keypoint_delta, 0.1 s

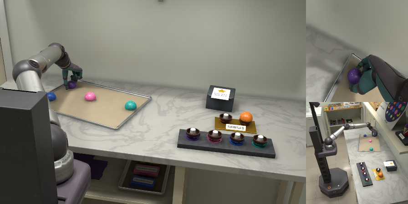R -378 743 1662, 0 100 0, 44 0 90, 33, tips 15 12 125, 15 77 126, 6 43 74, -10 40 66, -21 39 59. Base. Camera 763, 2 45 90, 100 -4 0

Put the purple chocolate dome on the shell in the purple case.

R500498499508500514494500486t501511499i501488498m500500497r500500498l501500497 B500500500
